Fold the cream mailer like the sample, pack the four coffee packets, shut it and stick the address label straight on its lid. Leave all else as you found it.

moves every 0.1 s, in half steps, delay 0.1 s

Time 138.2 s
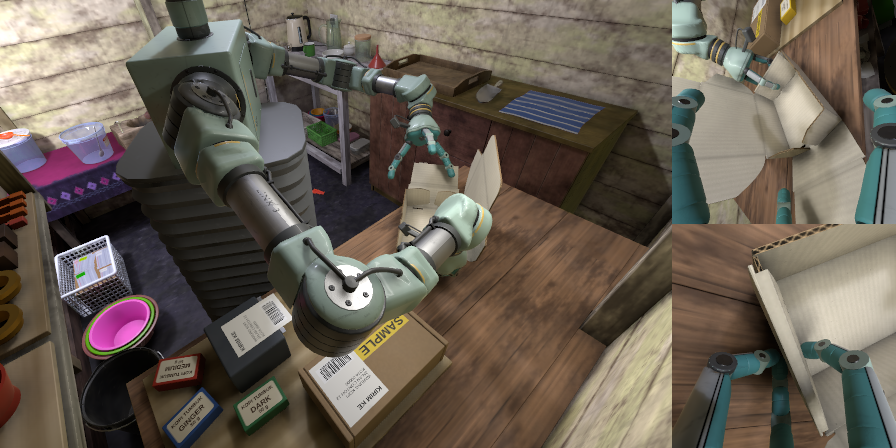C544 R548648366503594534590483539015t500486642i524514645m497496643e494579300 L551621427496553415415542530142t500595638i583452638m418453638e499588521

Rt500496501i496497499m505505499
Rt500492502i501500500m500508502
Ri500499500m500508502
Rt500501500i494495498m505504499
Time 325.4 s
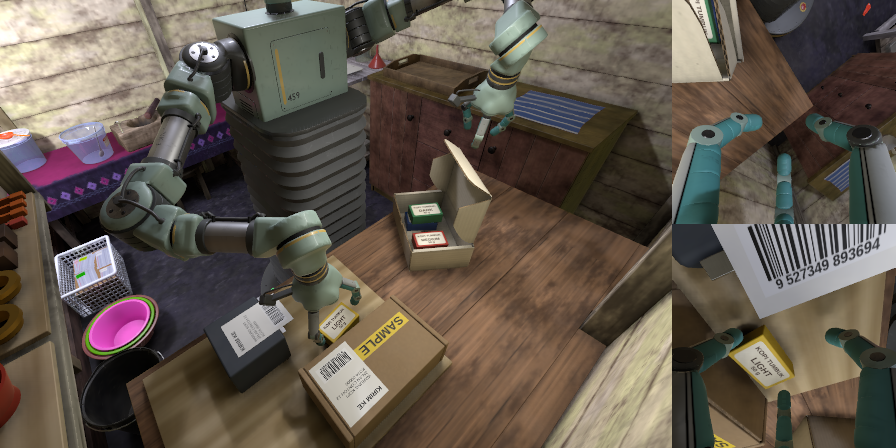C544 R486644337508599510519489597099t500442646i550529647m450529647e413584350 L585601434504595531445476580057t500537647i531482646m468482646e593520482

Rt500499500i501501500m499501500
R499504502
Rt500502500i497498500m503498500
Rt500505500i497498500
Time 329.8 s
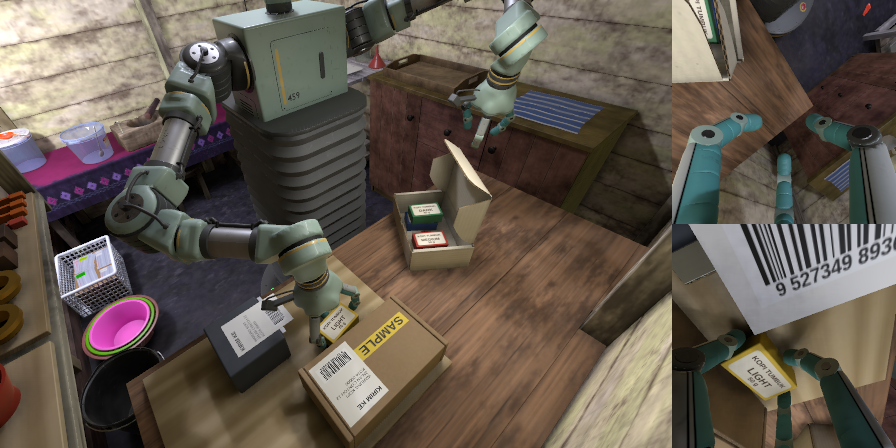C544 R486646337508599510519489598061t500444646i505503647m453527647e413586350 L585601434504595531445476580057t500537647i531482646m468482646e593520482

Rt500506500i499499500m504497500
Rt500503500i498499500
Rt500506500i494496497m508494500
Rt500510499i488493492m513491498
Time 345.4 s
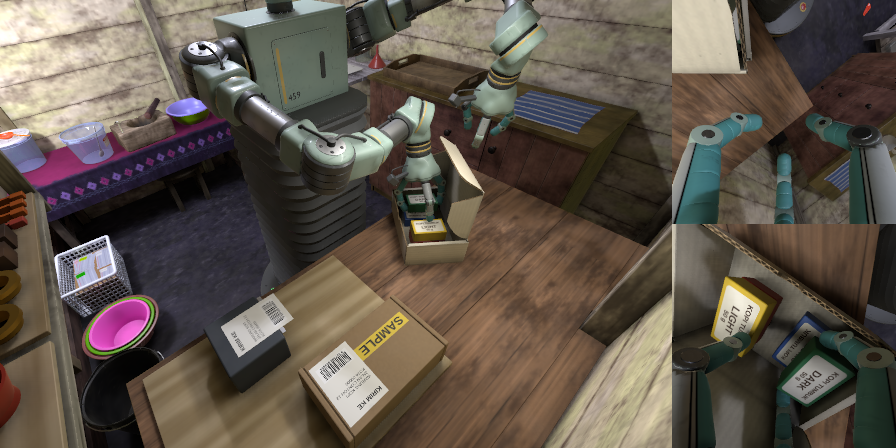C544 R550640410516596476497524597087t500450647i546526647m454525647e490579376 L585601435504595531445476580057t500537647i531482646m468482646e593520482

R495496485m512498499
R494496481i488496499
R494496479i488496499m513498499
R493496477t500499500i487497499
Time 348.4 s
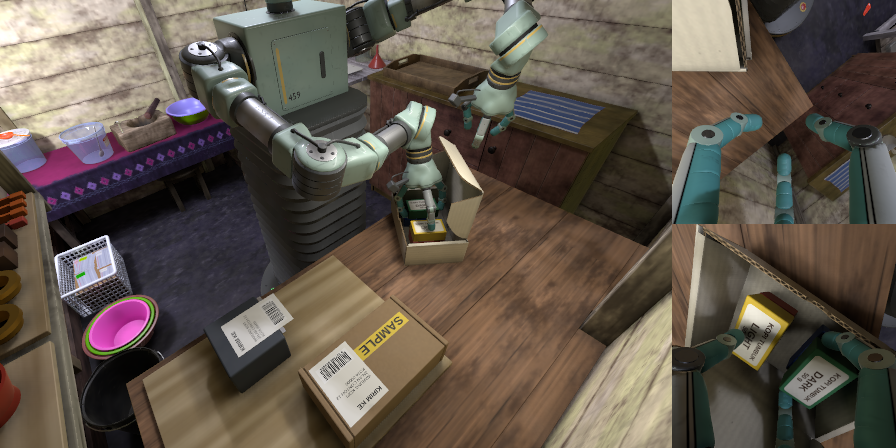C544 R549639404516596476497524597096t500442647i547529647m453529647e486580372 L585601435504595531445476580057t500537647i531482646m468482646e593520482

Ri501500500m500499500
hold
Ri502500500m499499500
Ri503501500
Rm499500500
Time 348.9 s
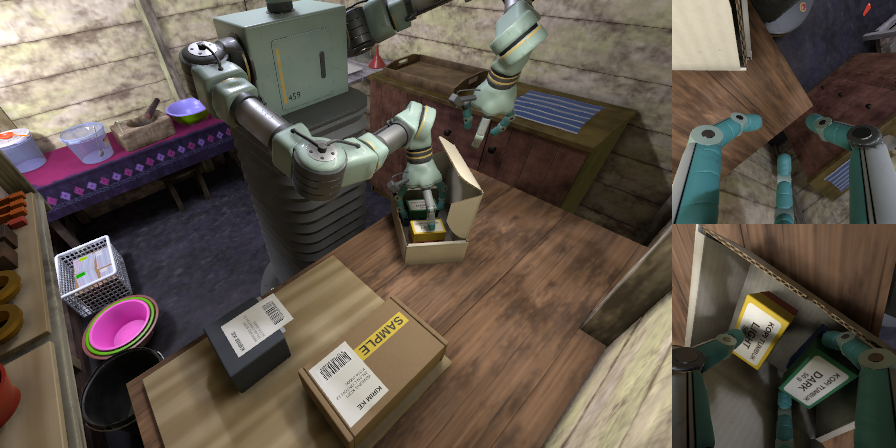C544 R549639404516596477497524597097t500442647i547529647m452529647e486580372 L585601435504595531445476580057t500537647i531482646m468482646e593520482

Ri504501500m498501500
R496488499
R494470500502500499500i504501500
R494458493506500498500m499500500
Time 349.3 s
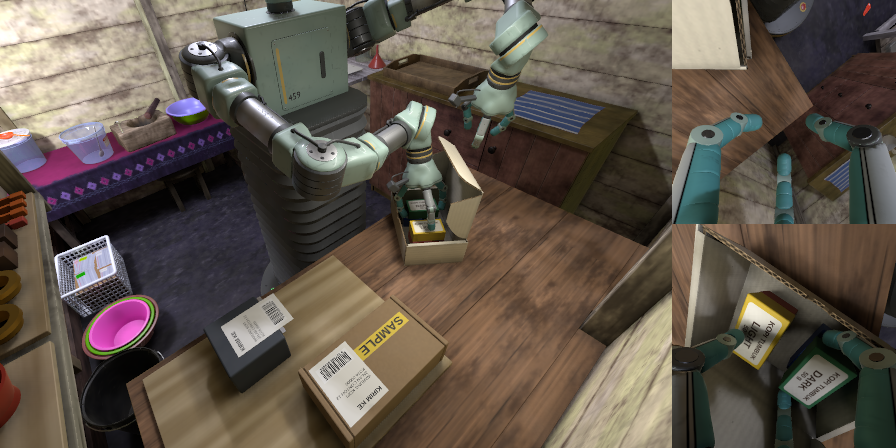C544 R549639404516596477497524597099t500442647i550529647m450529647e486579372 L585601435504595531445476580057t500537647i531482646m468482646e593520482

R494456487515500500500
R493466475523500501500i501500500e467504472
R490482465534500502500i500499500
R490494459542500502500i499499500
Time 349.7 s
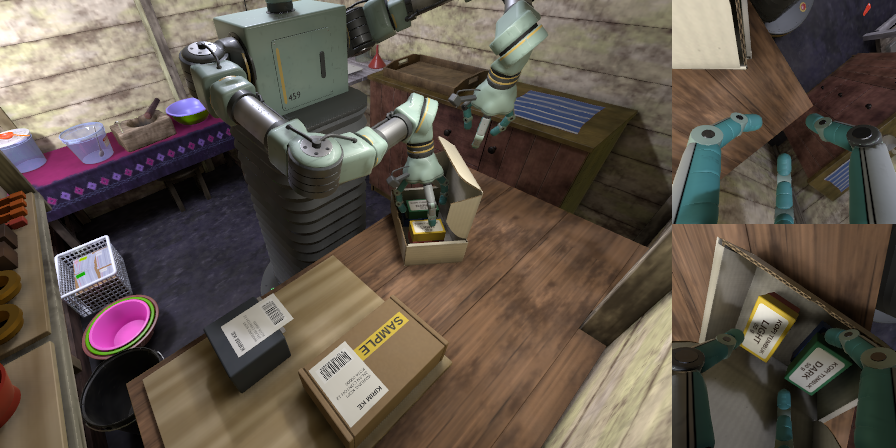C544 R549633402515598484497516599101t500442647i551530647m450529647e482577368 L585601435504595531445476580057t500537647i531482646m468482646e593520482

R491502461547500503500
R494508466548500500500i499500500
R494512473548500500500
R495514476540500501500
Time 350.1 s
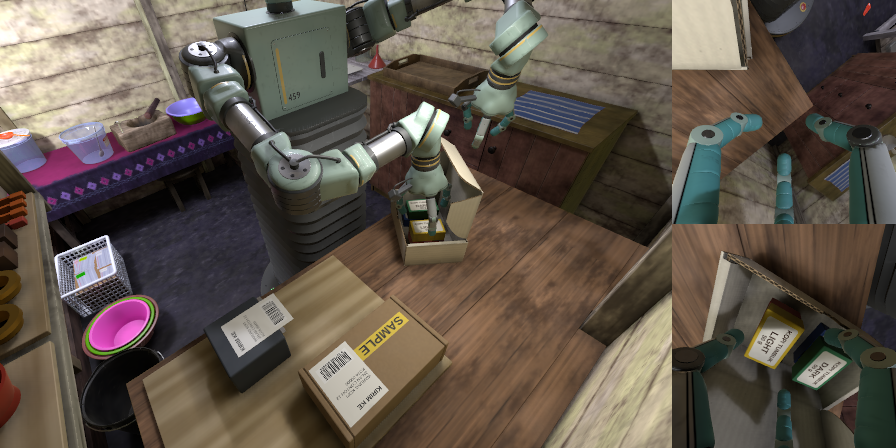C544 R548634396514599508497492600100t500442647i551529647m450529647e474583364 L585601435504595531445476580057t500537647i531482646m468482646e593520482

R498508478
R498502478
R496498474
R498498471
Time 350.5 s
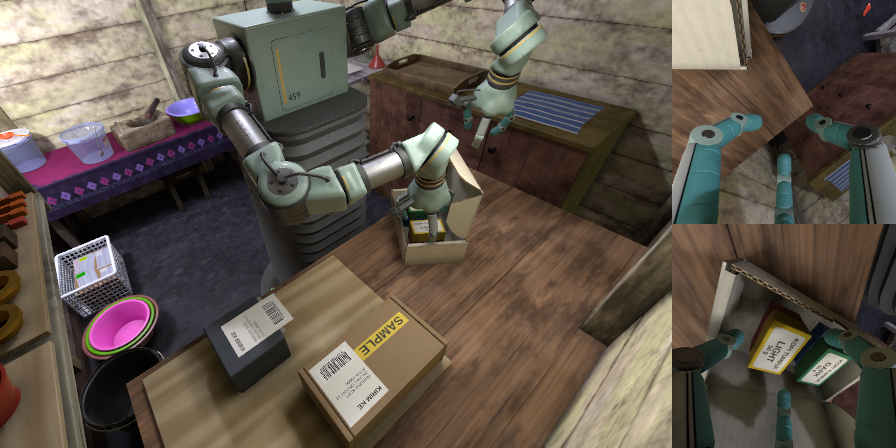C544 R548636393513597523497478597100t500442647i551529647m450529647e472586363 L585601435504595531445476580057t500537647i531482646m468482646e593520482

R497498468
R498498465t500497500
R496498466
R496492474496500499500
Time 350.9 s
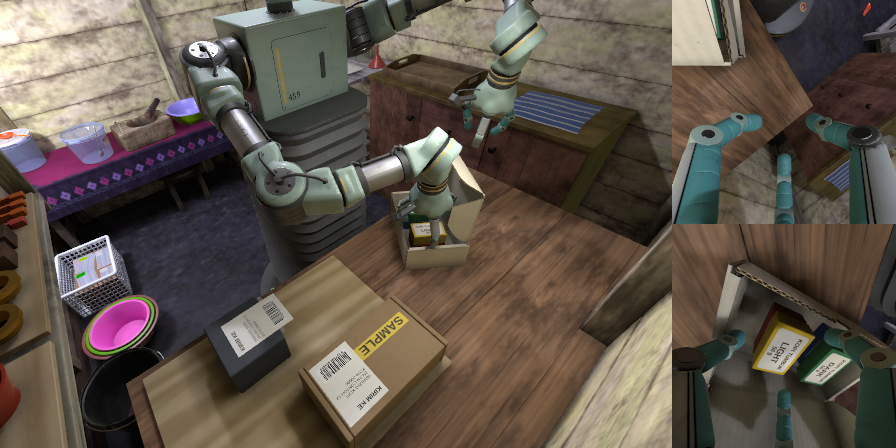C544 R548636388513597523497478597099t500444647i551529647m450529647e471585363 L585601435504595531445476580057t500537647i531482646m468482646e593520482

R495480491489500499500t500496500
R493464506481500499500
R492448515470500498500
R471442507468500499500
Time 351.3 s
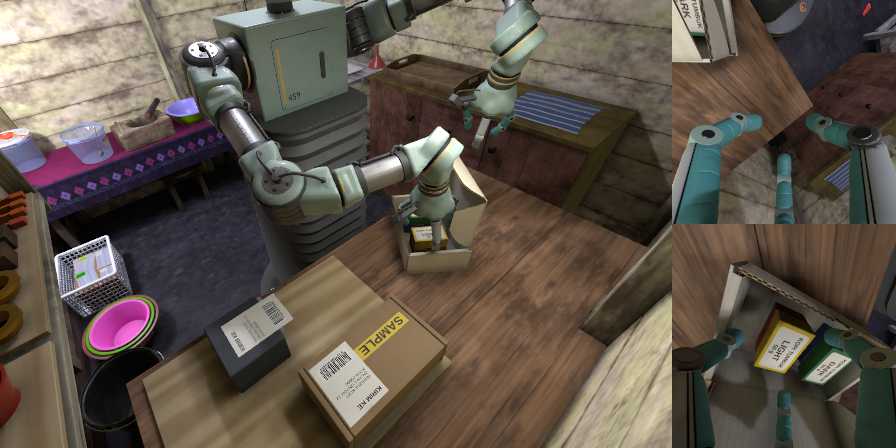C544 R547633386513598517497484599101t500441647i551529647m450529647e471581361 L585601435504595531445476580057t500537647i531482646m468482646e593520482

R433444484473500500500t500501500
R405454459484504501500t500502500i499499500m501500500
R396462443494508500500e406480449
R412472436506518498500t500502500i498499500m502499500e406492457
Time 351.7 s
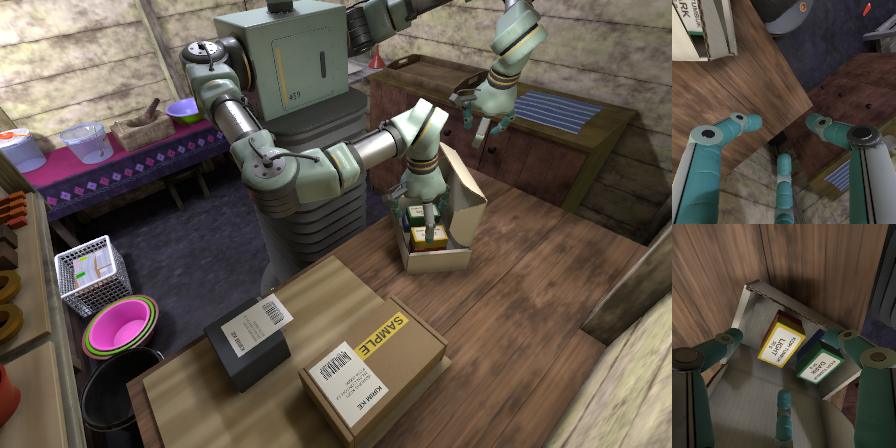C544 R538625383514599503498498600100t500441647i550529647m450529647e463574354 L585601435503595531445476580057t500537647i531482646m468482646e593520482

R436478433516528497500t500506500i493496500m507496500
R457484431524538497500t500501500i499500500m501499500
R471486431530542495500t500504500i495497500m505497500
R478488432532544495500t500501500i499499500m501499500
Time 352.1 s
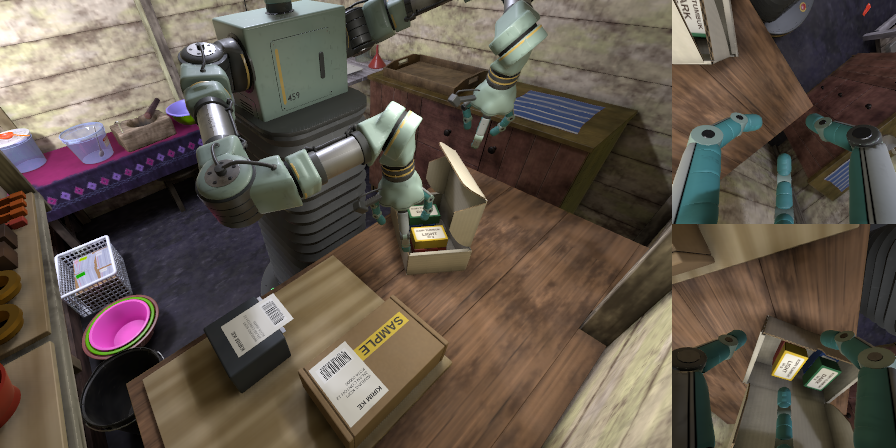C544 R528622373516598508513490599092t500445647i547527647m454527647e450574350 L585601435504595531445476580057t500537647i531482646m468482646e593520482

R480490433532544495500t500503500
R480490431530544495500t500503500i498499500m501499500
R480488431530544495500t500501500m502499500
R483490442524538495500t500504500i492496500m507496500
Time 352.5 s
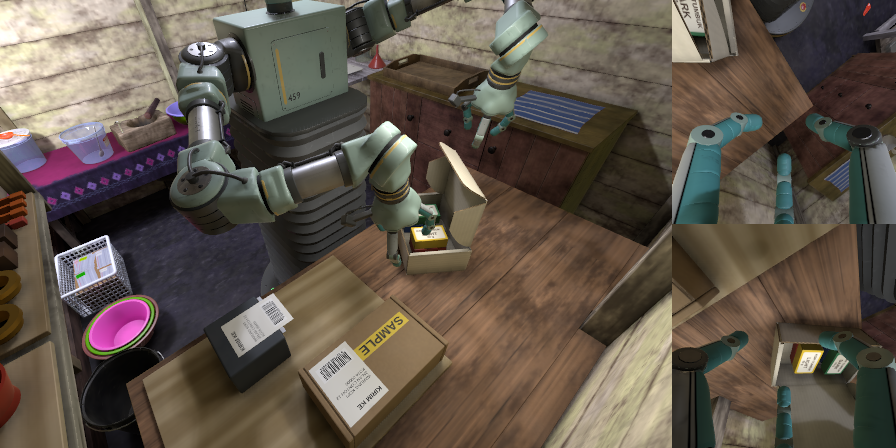C544 R526620362522595520535473590087t500448647i545526647m455526647e442574348 L585601435504595531445476580057t500537647i531482646m468482646e593520483

R487492464t500502500i497499500m502499500
R494496485508512498500t500507499i493496499m507496499
Rt500500499i503502500m497501500
Rt500499500m497502500
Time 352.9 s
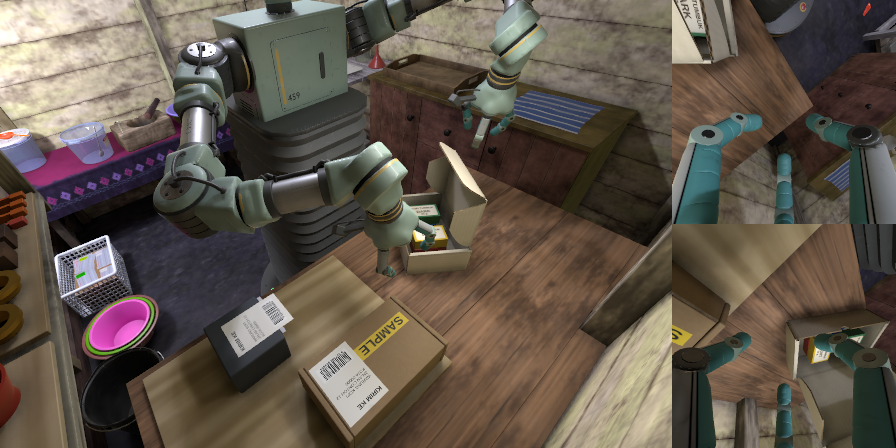C544 R524620356527593525546464581076t500452646i539523646m461523646e439575347 L585601434504595531445476580057t500537647i531482646m468482646e593520483

hold
Ri502501500
hold
R493496498501506496500t500501500i499499500m501499500 L496494499
R486496494505520488500 L492486494498500499500
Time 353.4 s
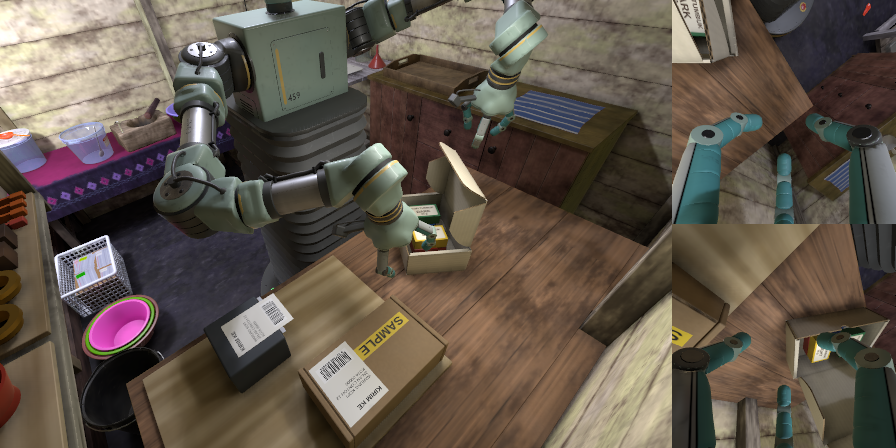C544 R525619356527593526547464581083t500450647i543525647m457525647e439575347 L585601435504595531445476580057t500537647i531482646m468482646e593520482

R478496488508532479500t500502500i497498500m503498500 L490478488t500499499m501500500
R472496483511540474500t500506499i493496499m508496499 L487472483495500497500
R472496481510542472500t500501500i499499500m501499500 L484472482t500499500
R472494481510544472500t500505500i494497500m506497500 L484472482495502497500
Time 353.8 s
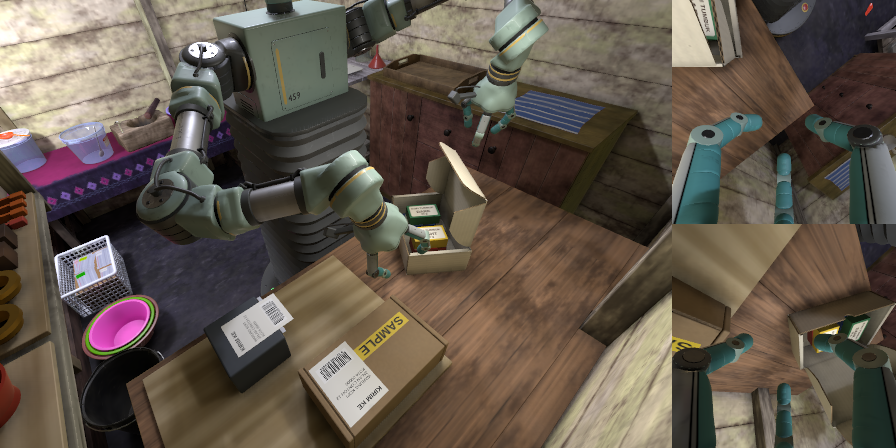C544 R522619354542587523556454569073t500454646i538522646m462522646e427579347 L583598432504596529444478580056t500536646i531482646m469482646e591518481

R472494483511544474500t500502501i500500501m500500501 L486472481495502497500
R473494485513544473500t500504500i496497500m505497500 L489472483495502497500
R475494485512542471500t500501500i501500500m499500500 L487472483495500497500
R473496485512542471500i500500499 L487472485495500497500
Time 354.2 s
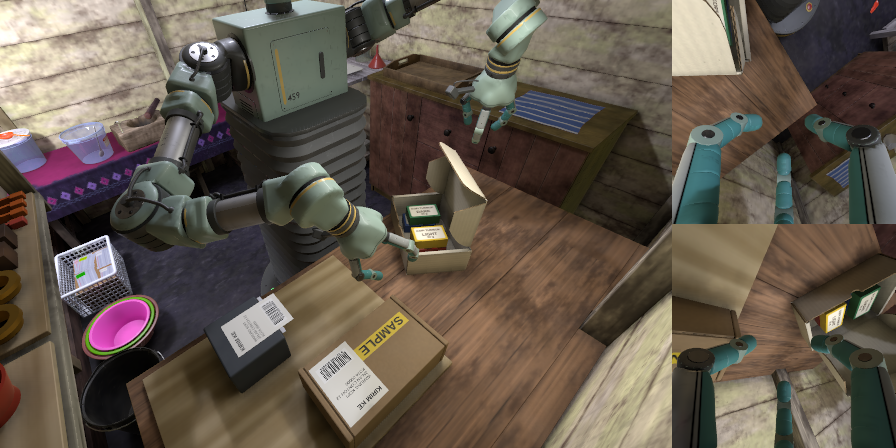C544 R518618351559579517563442551068t500457646i536521647m464521647e414584349 L582594429506596527445481581056t500535647i531482646m469482646e590515480

R473496485510542472500t500501500i499500500m499500500 L487472483494500495500
R473496485510544472500i499500500m501500500 L487474483
R475496487510544472500t500502500i498499500m503499500 L487474483497500497500
R475496487512544471500t500505499i494496499m507496499e443536534 L486474481497500497500
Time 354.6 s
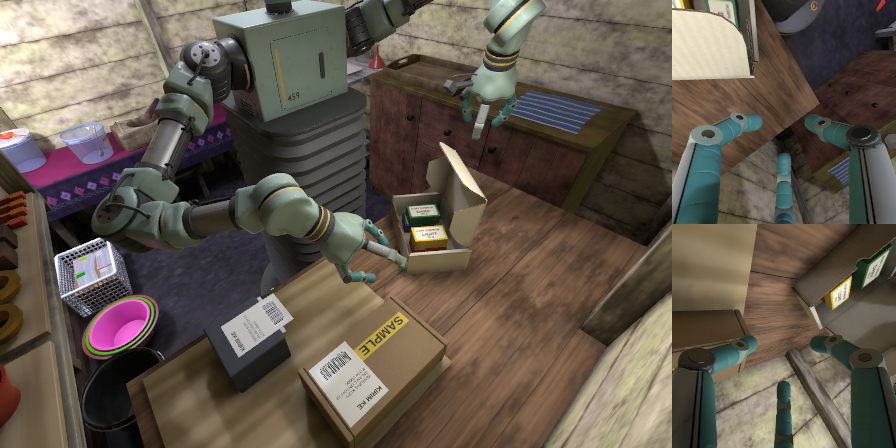C544 R515618347573568506563430533067t500458646i536521646m464521647e402589353 L580590426508597524444484582056t500535647i531482646m469482646e588512478

R475496487512544471500t500501500i499499500m501499500 L482476476494502495500i499501500
R475494487512544471500t500505499i495497499m505497499 L475480466492502494500
R475496487510544472500t500502501i499500501m501500501 L464486450487502491500
R477494486510542472500t500502500i497498500m504498500 L453494435483502491500
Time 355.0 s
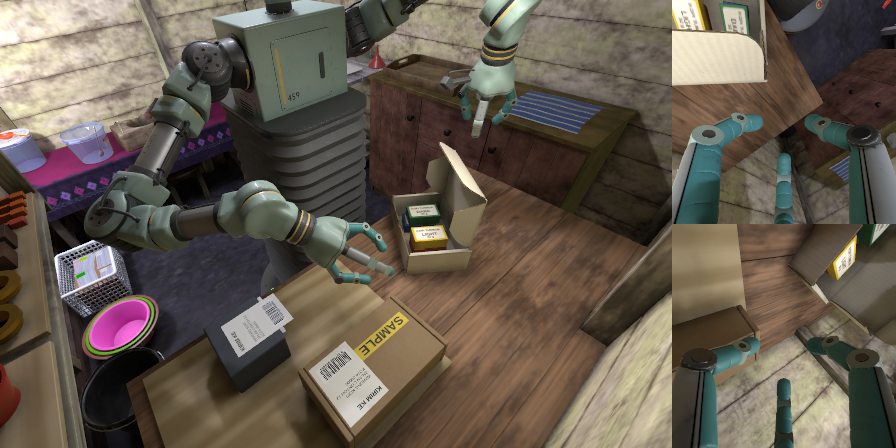C544 R511617344582556491557419513057t500463646i532518646m469518646e394594359 L577587421511597521445488583055t500535647i531482646m469482646e585510475

R477496486511542474500t500502501i499500501m501500501 L445500420480502487500
R477496486511542474500t500503499i497498499m503498499 L440504411477504486500
R478496488510544472500t500506499i493496498m507496498 L437504406476504484500
R478496488510544472500t500501500i498499500m502499500 L435504407476504484500
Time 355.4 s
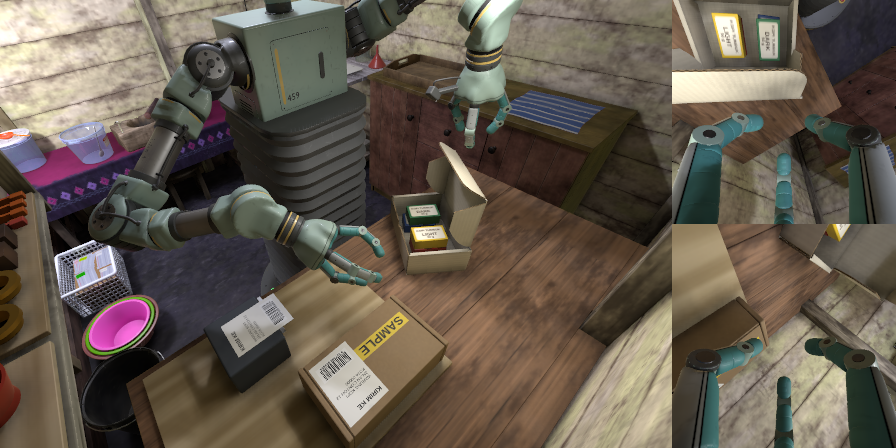C544 R508617341586545475546411496050t500466646i529516646m472516646e389602366 L568587407519598510446502584055t500535647i530482646m469482646e580508465

R481496491510538476500t500504499i495497499m505497499 L446504422480502487500
R488496493t500499501i503502501m497502501 L464502450
hold
Rm496502501
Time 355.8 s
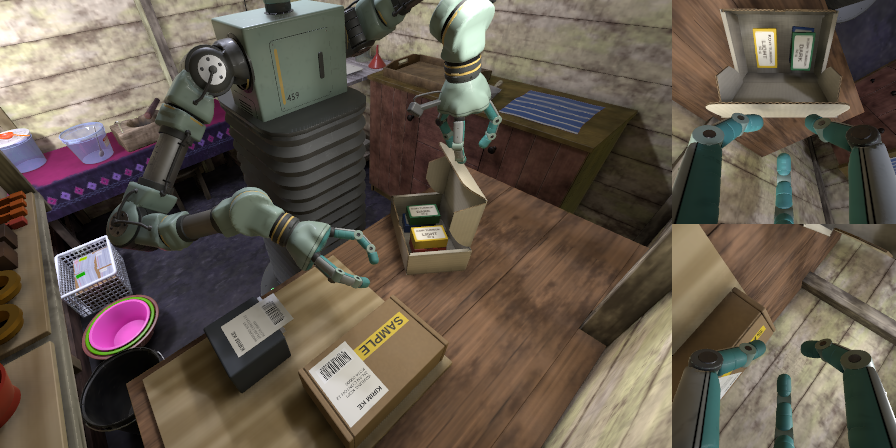C544 R505616339585538463535407485049t500467646i528516646m473516646e388610373 L561588396524597502447512584055t500535647i530482646m469482646e574508457

R501496504499502498500
hold
hold
hold
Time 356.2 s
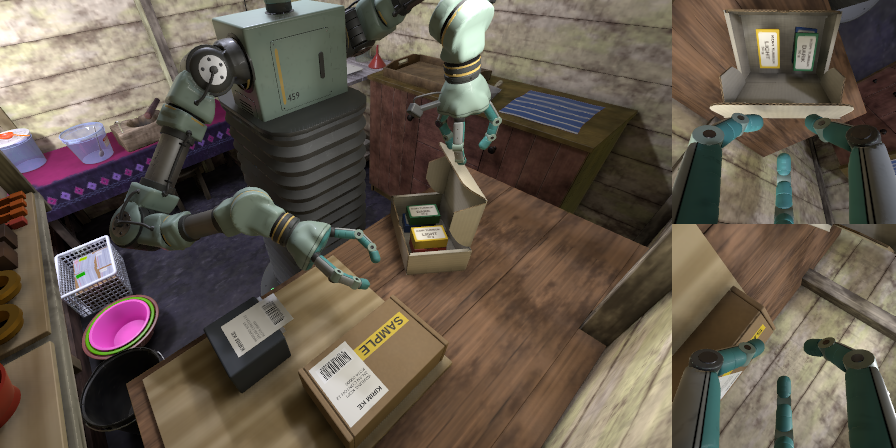C544 R505616339585537462534407485052t500466647i529517646m471517647e388611373 L562588396524597501447512584055t500535647i530482646m469482646e574508457

hold
hold
R503498503
R504498505
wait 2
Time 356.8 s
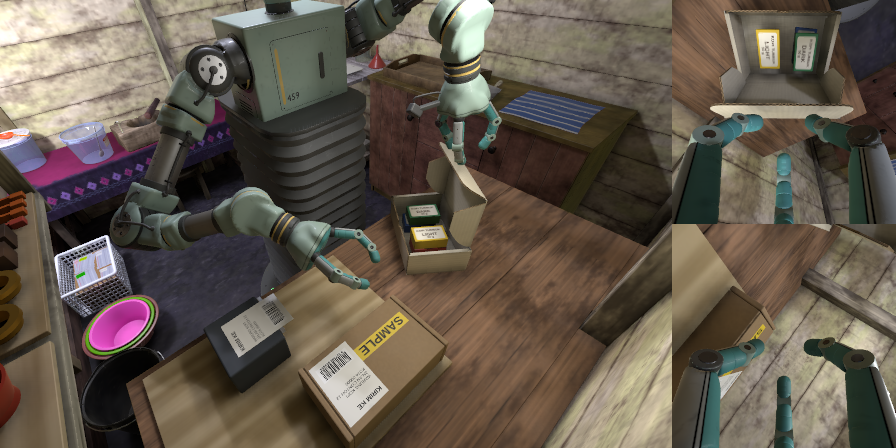C544 R506616339585537462534407485052t500466647i529517646m471517647e388611373 L562588396524597501447512584055t500535647i530482646m469482646e574508457

R501496504
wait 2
R490498495500516500500i500500501 L503516503
R478498483500532500500t500501500m501500500 L506532505500502500500e516532491
R467500474500546500500t500504499i496497499m505497499 L495544504499502504500
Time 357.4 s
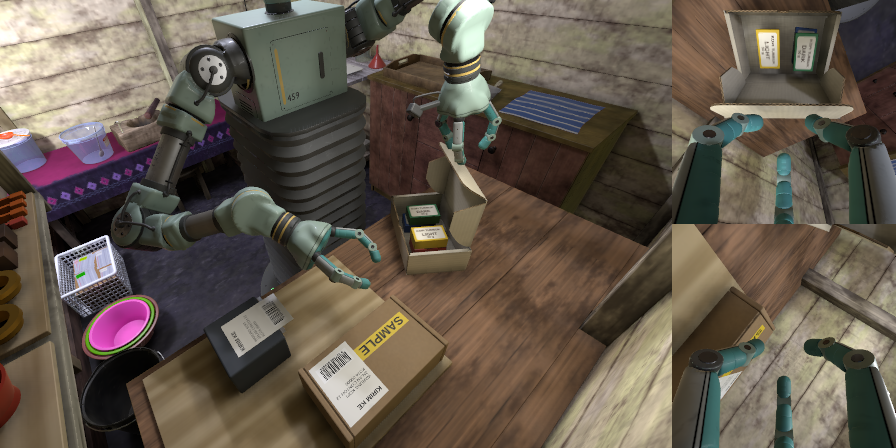C544 R505616339584537460534407484052t500466647i530517647m471517647e389613375 L562589396524597501447512584055t500535647i530482646m469482646e575509456

R464498469500552500500t500502500i498499500m502499500 L480542504499502511500
R462498470500554500500t500503499i495497499m504498499 L467538501498500515500
R462498470500554500500t500500501i500500501m500500501 L459538502499500517500
R462500470500554500500 L457540502499500517500
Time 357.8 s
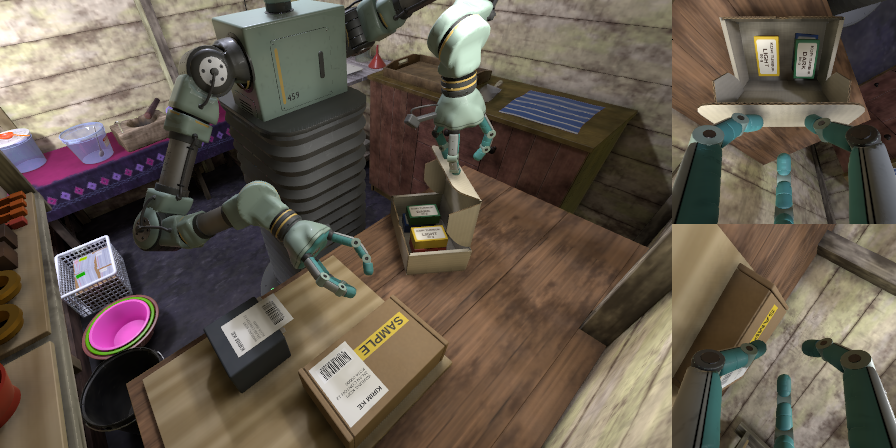C544 R499616333570537439528407475045t500469646i526515646m474515646e396623383 L559596396519598501447510584055t500535647i530482646m469482646e577515455

R463500467500556500500t500499500i499500500m500500501 L457544502499500519500
R463500467500556500500t500501500i499500500 L461546501499500519500
R466500468500556500500 L465548500499500519500t500503500i502499500m498499500
R466498468498554501500 L469550501499500517500t500504500i503498501
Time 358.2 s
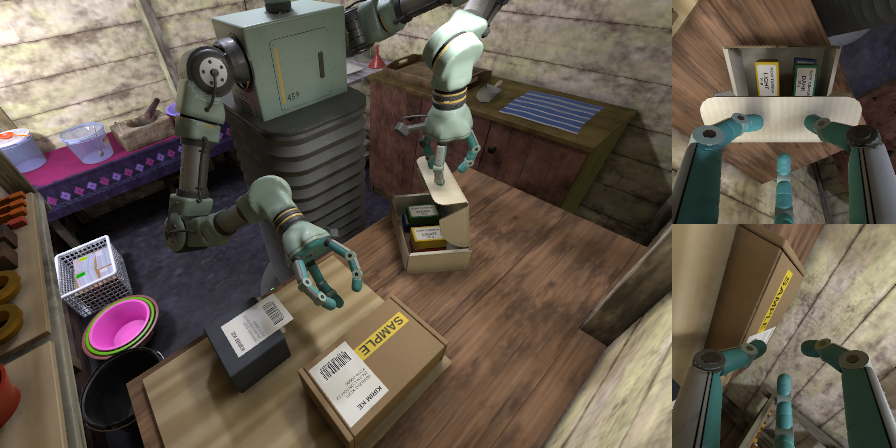C544 R493617327549538421519407468045t500469647i526515647m474515647e407632390 L552602395509600501446505584054t500535647i530482646m469482646e579520453

R465498467498554501500t500501500i499499500m502499500 L471554502499500517500t500506500i506497501m497498500
R465500467499554502500t500501500m501499500 L473554502i508495501m496498500
R468500468500552500500 L475552501500500508500t500503500i508494501
R477498478500538500500 L475550501t500505500i509493501m495497500
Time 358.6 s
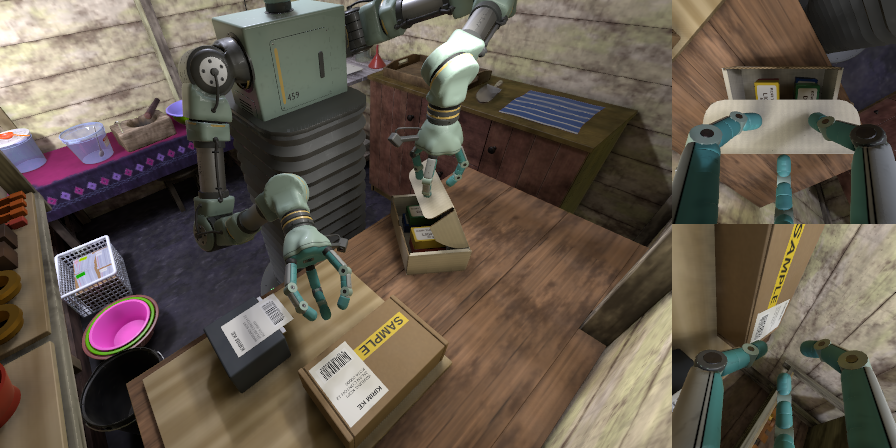C544 R487617321524537410510407464042t500470647i525515647m475514647e421636396 L547610395501600500446501584065t500541647i536481646m466480646e581527451

R486498489 L475548501500500500500m496498500
L476546503500500494500t500508500i509494500m493496500
L478544502500500487500t500507500i506495499m494497500
L476544503499500477500t500508500i502499499m494496500
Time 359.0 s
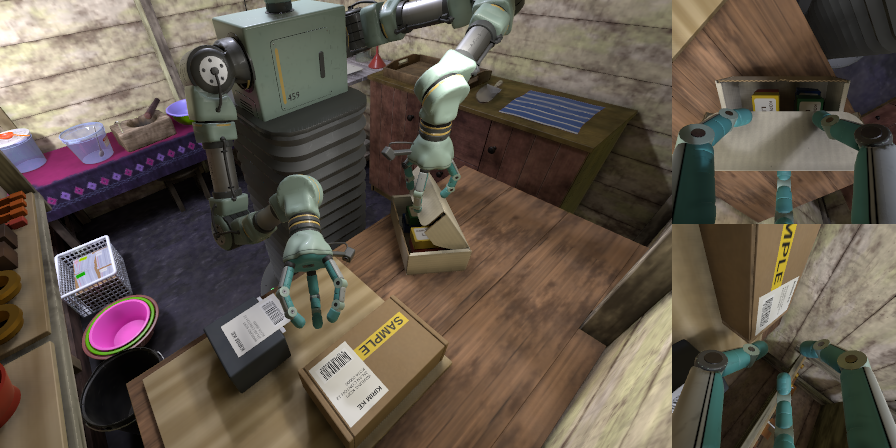C544 R484617319513537408505407463042t500471647i525515647m475514647e426637397 L543618395501600500446500584082t500547646i545474647m458476646e579531447

L476546503499500469500t500506500i498501500m496498500
L475548501501500460500i497502500
L477546501501500456500t500496500i495502500m505503500
L484534501502500464500t500491500i492504500m510506500
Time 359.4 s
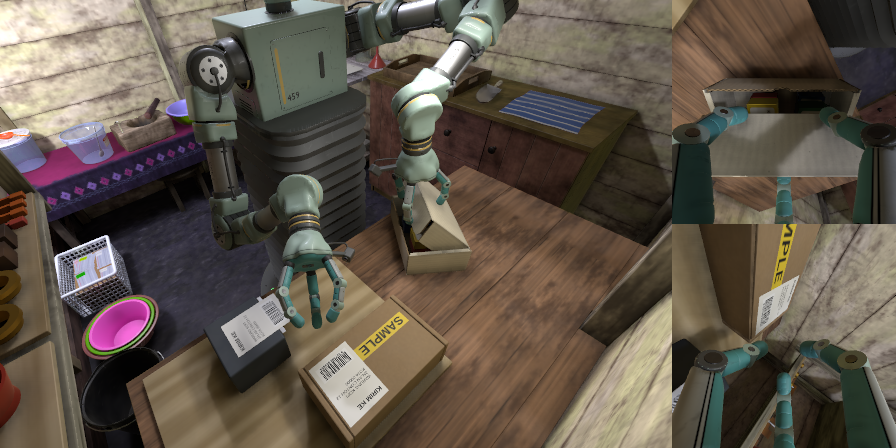C544 R484617319513537408505407463042t500471647i525515647m475514647e426637397 L540625395517599501446508584091t500554646i547474646m453473646e569530437

hold
L499506502
hold
hold
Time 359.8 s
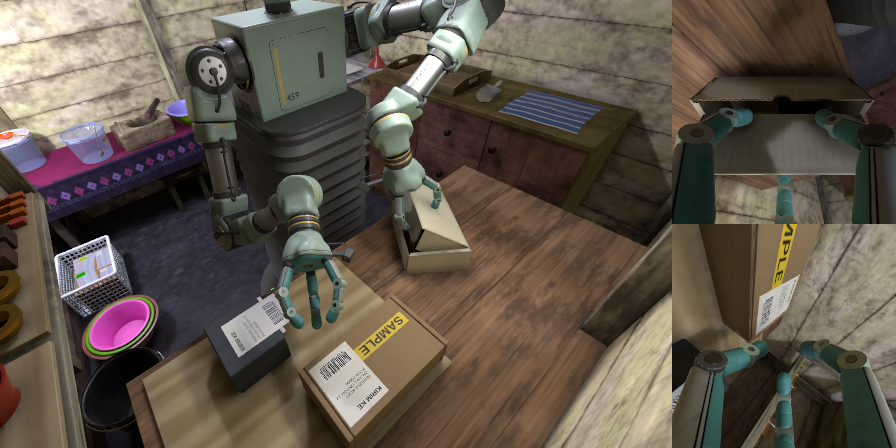C544 R484617319513537408505407463042t500471647i525515647m475514647e426637397 L538628395529596502448515584082t500547647i542477647m455474646e563530432

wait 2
Lt500498500i499500500m506503500
R498496501 Lt500499500i500499500m505502500
R498496501 Lt500501500i501498500m504502500
Li502498500m503501500
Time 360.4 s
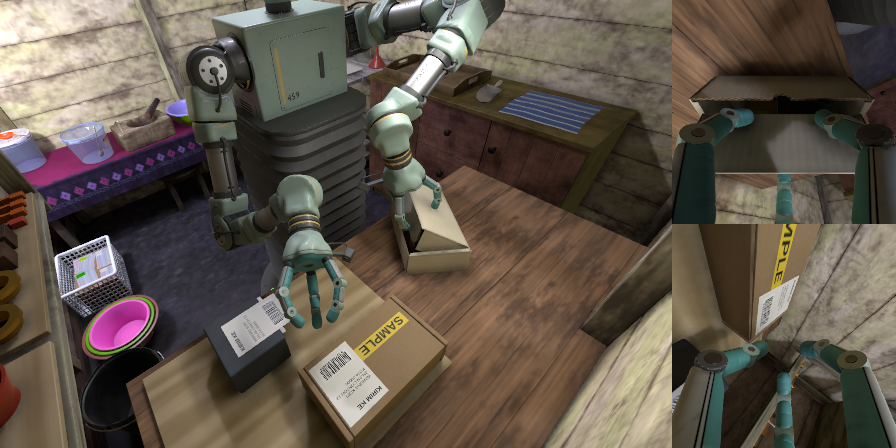C544 R484617319513537408505407463042t500471647i525515647m475514647e425637397 L538628395529596502448515584082t500547647i542477647m455474647e563530432

R498496501 Lt500501500i502498500
Lt500501500i502498500m502501500
Lt500501500i502498500
Lt500501500
